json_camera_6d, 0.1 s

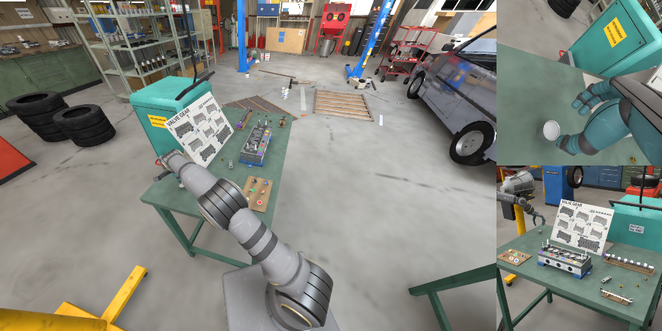R -319 56 764, 0 72 70, -48 -61 63, 40, tips 13 13 104, 20 65 105, 5 66 105. Base. Camera 653, 0 -72 -70
{"arm": {"position": [-0.319, 0.056, 0.764], "rotation": [-0.875, 0.336, -0.348, -0.484, -0.612, 0.626], "gripper": 0.040, "thumb": [0.013, 0.013, 0.104], "index": [0.020, 0.065, 0.105], "middle": [0.005, 0.066, 0.105]}, "base": [0.000, 0.000, 0.000]}

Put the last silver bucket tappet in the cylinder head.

{"arm": {"position": [-0.319, 0.073, 0.781], "rotation": [-0.875, 0.334, -0.350, -0.484, -0.606, 0.631], "gripper": 0.039, "thumb": [0.013, 0.013, 0.104], "index": [0.020, 0.065, 0.105], "middle": [0.005, 0.066, 0.105]}, "base": [0.000, 0.000, 0.000]}
